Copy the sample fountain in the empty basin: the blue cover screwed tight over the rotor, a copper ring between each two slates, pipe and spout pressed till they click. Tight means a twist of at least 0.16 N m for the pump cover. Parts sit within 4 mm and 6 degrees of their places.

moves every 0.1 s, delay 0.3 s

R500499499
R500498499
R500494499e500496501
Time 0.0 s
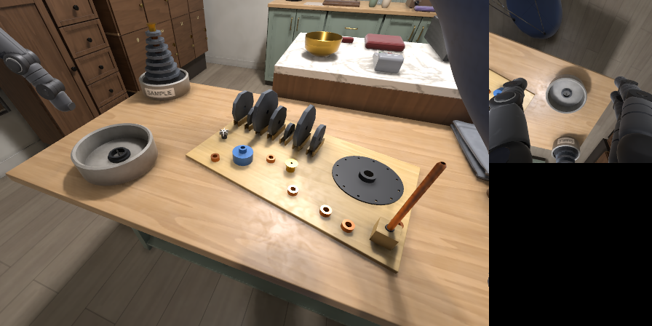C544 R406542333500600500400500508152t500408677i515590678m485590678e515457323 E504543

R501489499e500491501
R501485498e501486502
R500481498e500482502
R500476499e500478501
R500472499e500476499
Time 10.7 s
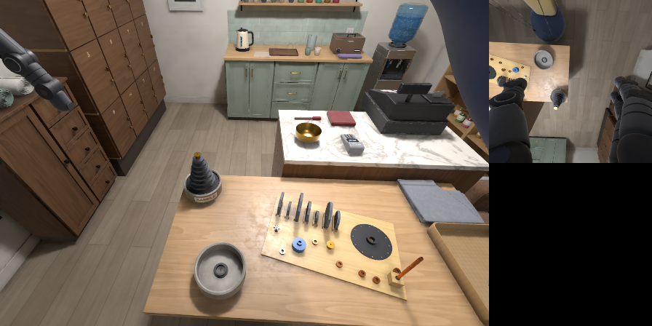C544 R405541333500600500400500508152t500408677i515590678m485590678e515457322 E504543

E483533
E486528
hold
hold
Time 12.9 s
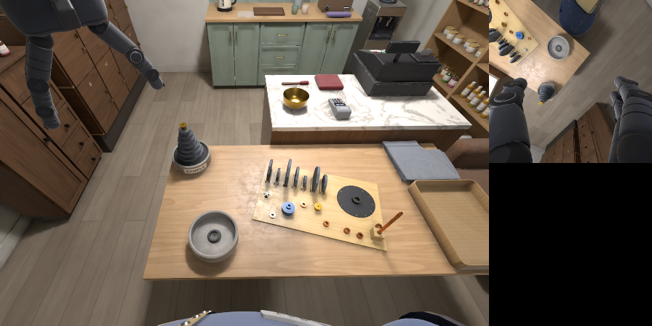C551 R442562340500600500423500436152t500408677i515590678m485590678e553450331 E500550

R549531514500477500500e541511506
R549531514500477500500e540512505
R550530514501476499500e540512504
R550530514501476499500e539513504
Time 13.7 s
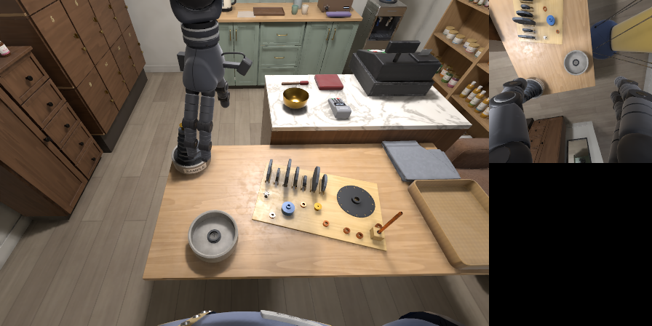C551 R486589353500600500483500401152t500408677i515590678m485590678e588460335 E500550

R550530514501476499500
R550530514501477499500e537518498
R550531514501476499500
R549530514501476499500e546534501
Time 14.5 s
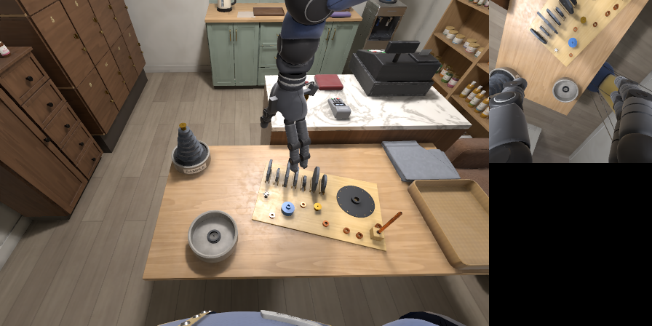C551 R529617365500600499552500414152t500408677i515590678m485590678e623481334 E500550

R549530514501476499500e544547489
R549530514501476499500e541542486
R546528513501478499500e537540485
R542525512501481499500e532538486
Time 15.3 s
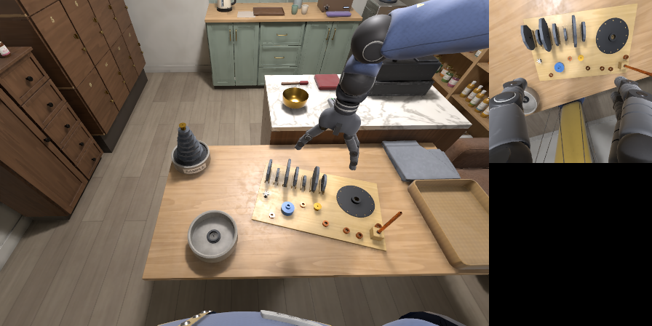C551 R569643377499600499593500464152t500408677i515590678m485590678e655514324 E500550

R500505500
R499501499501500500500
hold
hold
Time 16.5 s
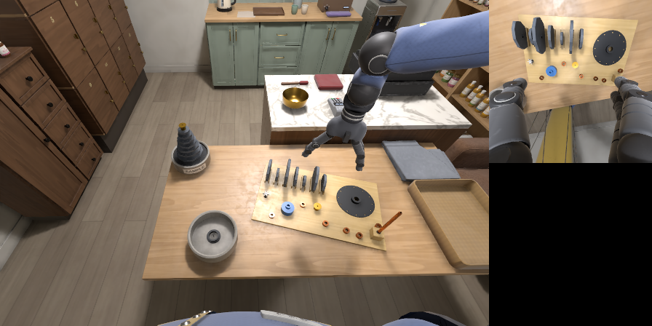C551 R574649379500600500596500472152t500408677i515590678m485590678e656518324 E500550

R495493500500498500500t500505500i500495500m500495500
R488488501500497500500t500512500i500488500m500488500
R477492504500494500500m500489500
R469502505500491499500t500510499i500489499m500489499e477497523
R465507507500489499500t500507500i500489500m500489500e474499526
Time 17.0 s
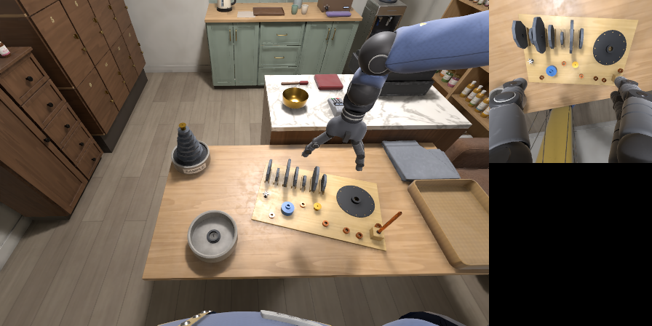C551 R573647379500600500597500474152t500411677i515587679m485587679e655516325 E500550

R465507507500489500500t500507500i500489500m500489500e475501524
R466507506500490500500t500506500i500488500m500488500e476503523
R466507505501490500500t500506500i500489500m500489500e475504522
R465508506501490501500t500507500i500489500m500489500e473505522
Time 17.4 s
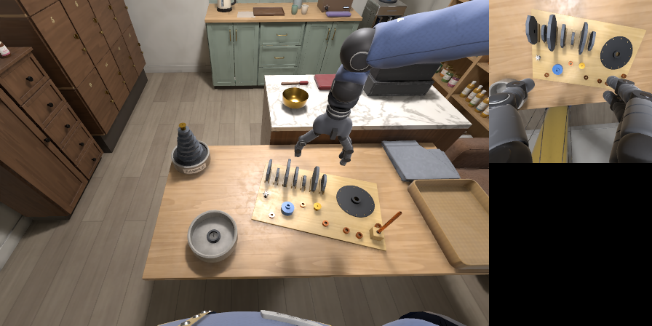C551 R561648382500600500599500487125t500424677i515572678m485572678e644515336 E500550

R466509506500490501500t500508500i500488500m500488500
R467513506500490500500t500509500i500488500m500488500
R469517505500491500500t500509500i500488500m500488500
R473521505501492500500t500509500i500488500m500488500
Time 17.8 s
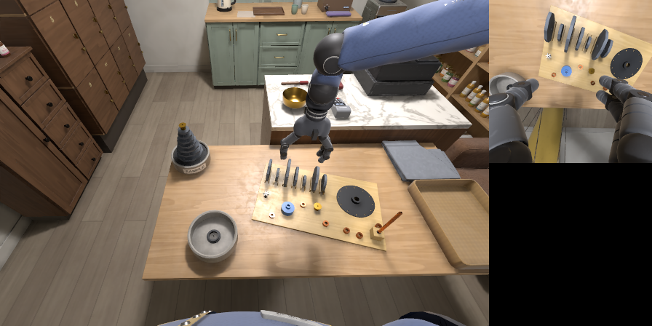C551 R545653385500600500600500503101t500433677i515557678m485557678e632516346 E500550

R476524504501493501500t500509500i500488500m500488500
R479527503501494501500t500509500i500488500m500488500
R482529502501495500500t500510500i500495500m500495500e480519515
R484531502501495500500t500511500i500495500m500495500e483519513
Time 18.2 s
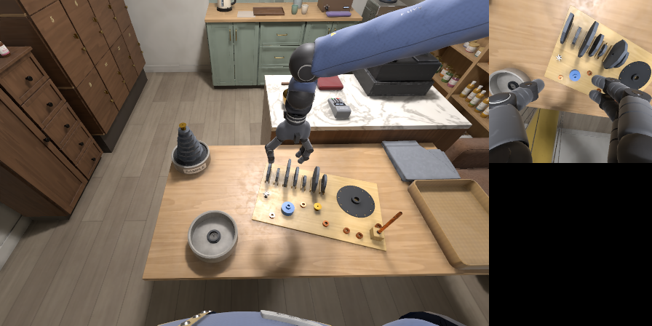C551 R535661388501600500599499515079t500443677i515544678m485544678e621521354 E500550

R486531502501496500500t500512500
R489532501500497501500t500512500
R491532501500497500500t500506499i500493499m500493499e495535508
R493534500t500503500i500499500m500499500e499543506
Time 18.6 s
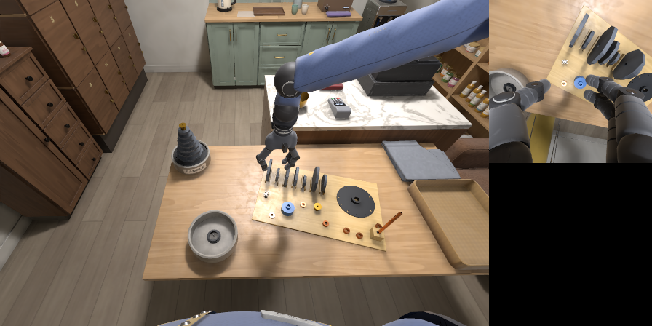C551 R528674389500600500597500522058t500455677i515536678m485536678e613529360 E500550

R493534500501499500500t500502500
R495535500501499500500
R495533500
R496533499501499500500
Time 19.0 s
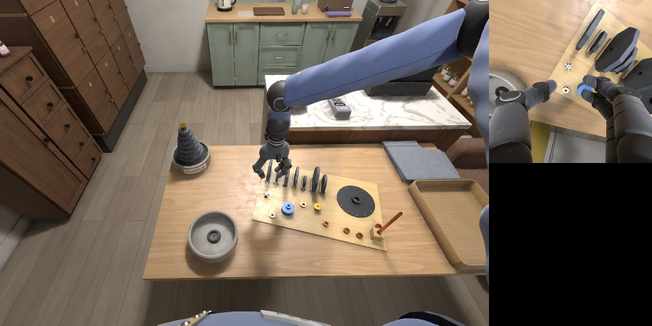C551 R525690390500600499597500526046t500464677i515532678m485532678e610544363 E500550

R496531499501499501500
R498530499
R499528499
R499521500
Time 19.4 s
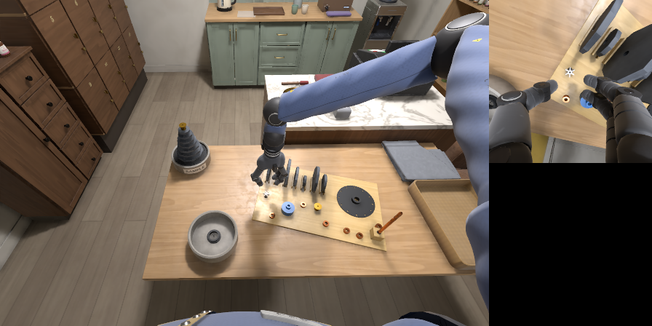C551 R523703390500600500596500527045t500465677i515533678m485533678e607555365 E500550

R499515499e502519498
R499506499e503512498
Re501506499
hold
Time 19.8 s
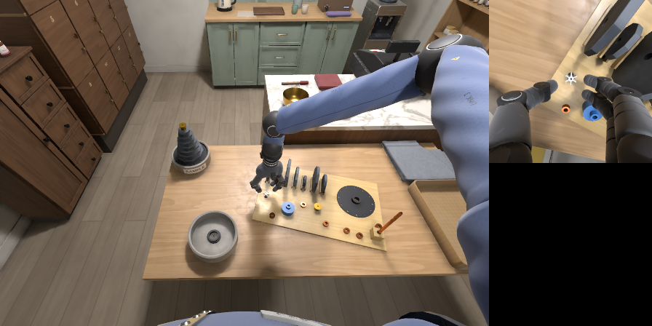C551 R523714390500600500596500527045t500465677i515533678m485533678e606562365 E500550

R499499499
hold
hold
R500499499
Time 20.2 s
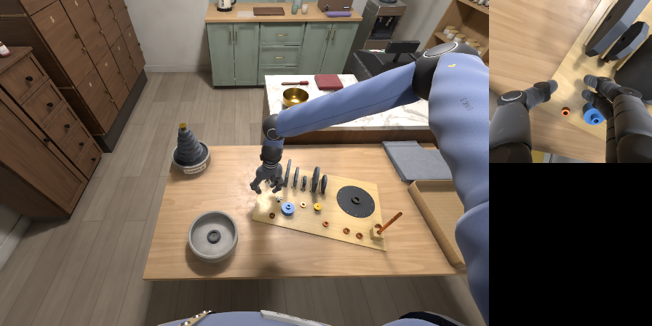C551 R523716390500600500596500527045t500465677i515533678m485533678e606564365 E500550

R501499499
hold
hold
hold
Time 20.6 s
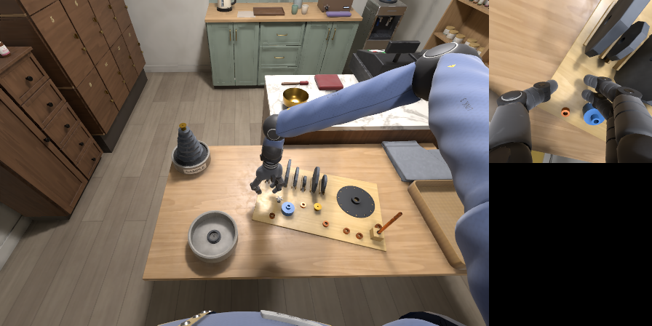C551 R523716390500600500596500527045t500465677i515533678m485533678e606564365 E500550

R501491498
R506483495
R519479490
R530484485
R531497485
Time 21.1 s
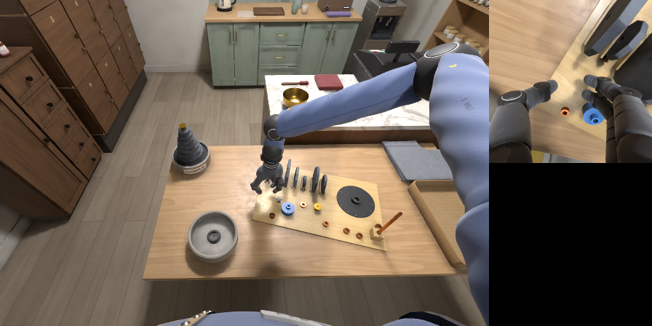C551 R524714390500600500596500527045t500465677i515533678m485533678e608562364 E500550

R523512488e520515489
R511518493e512525492
R503514498e507525494
R499507499e503514497
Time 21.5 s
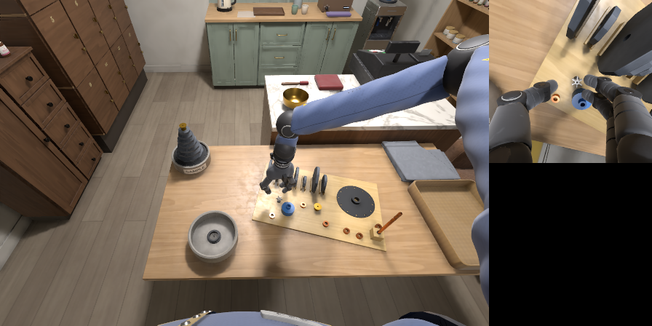C551 R535711385499600501596500527045t500465677i515533678m485533678e619561359 E500550

Re501505499
hold
hold
hold
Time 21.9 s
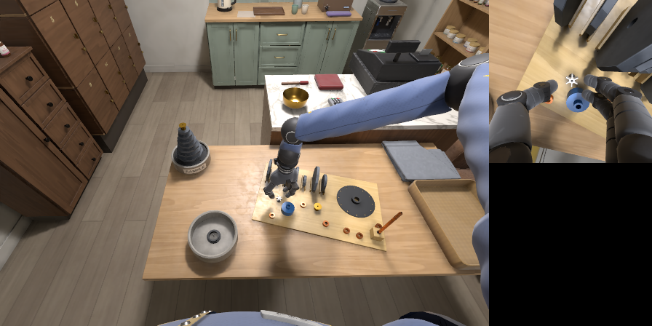C551 R537716384500600500596500527045t500465677i515533678m485533678e621566357 E500550

hold
R499504499500499499500
R499509499500498499500
R499514500500498500500
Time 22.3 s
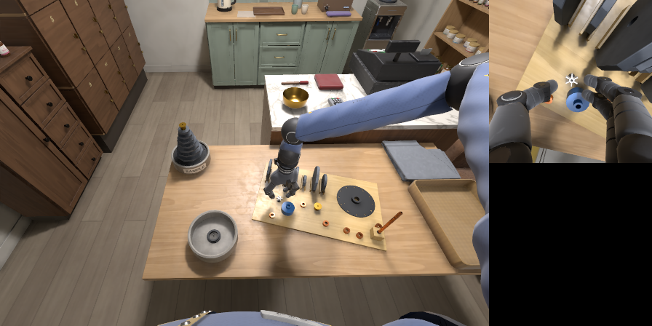C551 R537715384500600500596500527045t500465677i515533678m485533678e622566358 E500550

R499514500
R499512499500499500500
R499508499
hold
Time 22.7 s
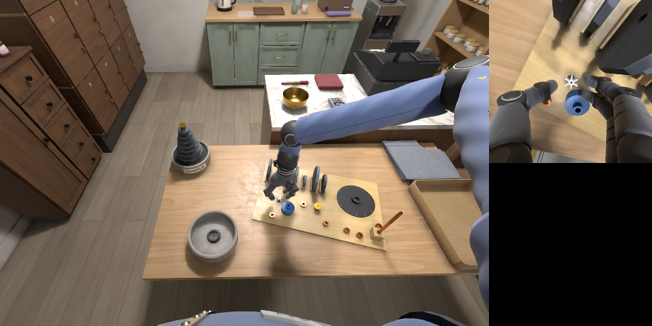C551 R537720384500600500596500530045t500465677i515533678m485533678e620569358 E500550

R499500499
hold
hold
Rt500505500i500495500m500495500
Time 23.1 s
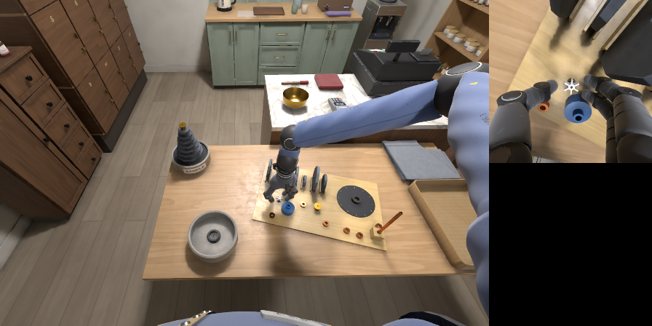C551 R537723384500600500595500530045t500465677i515533678m485533678e619571358 E500550

hold
Rt500505500i500495500m500495500
Rt500505500i500495500m500495500
Rt500505500i500495500m500495500
Rt500505500i500495500m500495500
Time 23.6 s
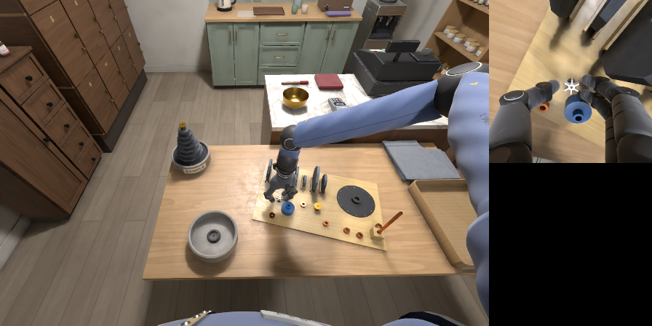C551 R537723384500600500595500530036t500470677i515529678m485529678e619571358 E500550

Rt500505500i500495500m500495500
Rt500505500i500495500m500495500
Rt500505500i500495500m500495500
Rt500505500i500495500m500494500
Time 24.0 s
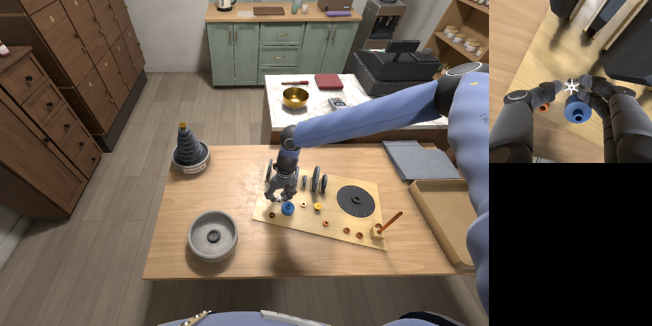C551 R537723384500600500595500530025t500476677i515523678m485523678e619571358 E500550

Rt500501499i500499499m500499499
Rt500505498i500497498m500496498
Rt500508496i500494497m500494497
Rt500511496i500493497m500492497
Ri500493498m500493498
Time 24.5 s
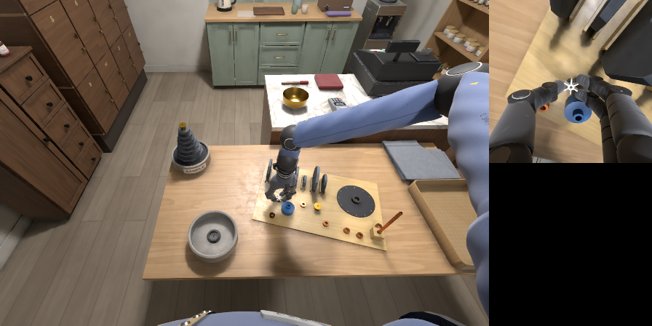C551 R537723384500600500595500530019t500479677i515520678m485520678e619571358 E500550

Rt500509497
hold
hold
R499490499
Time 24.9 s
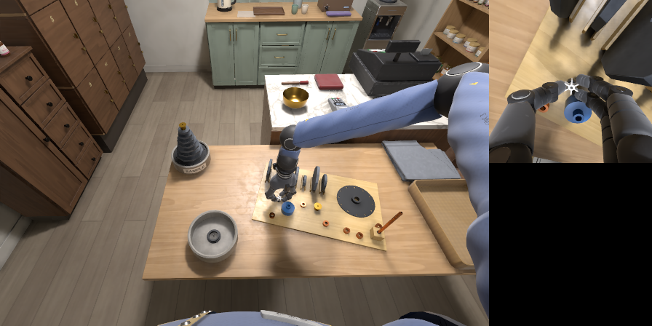C551 R537723384500600500595500530016t500481676i515519678m485519678e619571358 E500550

R497482498
R488477492500496500500
R476478483500492500500
R461479475500487500500
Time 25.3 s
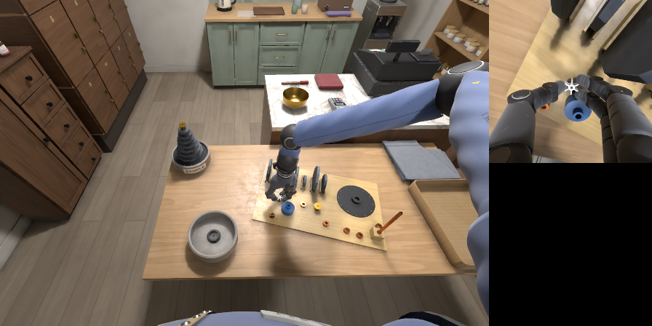C551 R537720384500600500595500530016t500481676i515519678m485519678e620569358 E500550

R452483470500484499500
R448486467500483499500
R447486466500483500500
R448486465500482500500e455495516
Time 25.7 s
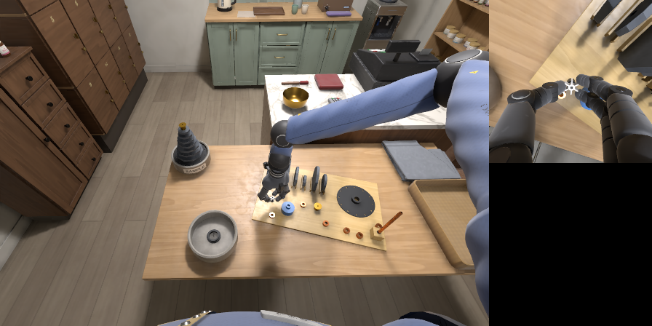C551 R520711374500600500587500549016t500481676i515519678m485519678e611565363 E500550

R448486465499482500500
R447486466499482500500
R447486466500483500500
R448485466500483500500
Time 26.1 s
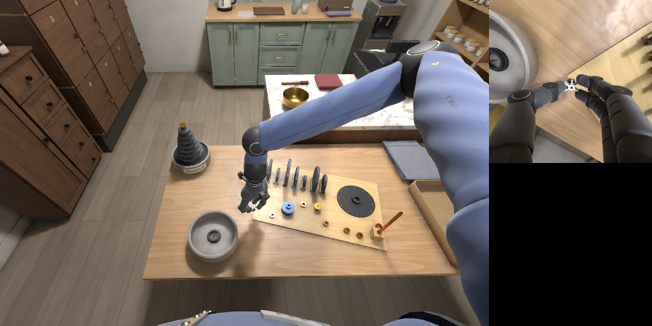C551 R501707361500600501574500567016t500481676i515519678m485519678e592564370 E500550

R449487466499483500500
R453495469500484500500
R460505473500486500500
R474517483500491500500
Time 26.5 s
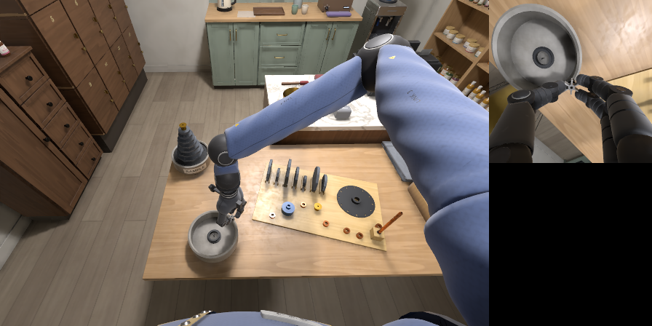C551 R480701348500600500555500584016t500481676i515519678m485519678e570563374 E500550

R488525492e484519498
R497523497500499500500
R499515499
R500506499
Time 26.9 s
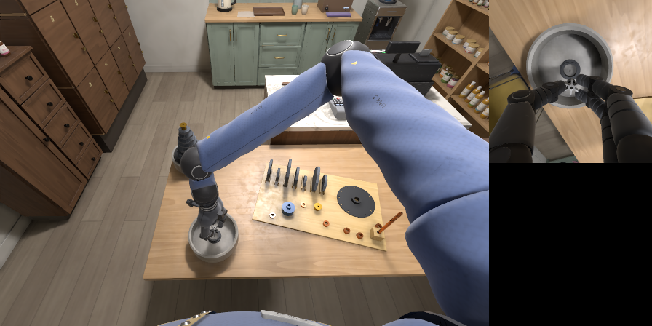C551 R469708340500600500542500591016t500481676i515519678m485519678e556569375 E500550

hold
R499499499
hold
hold
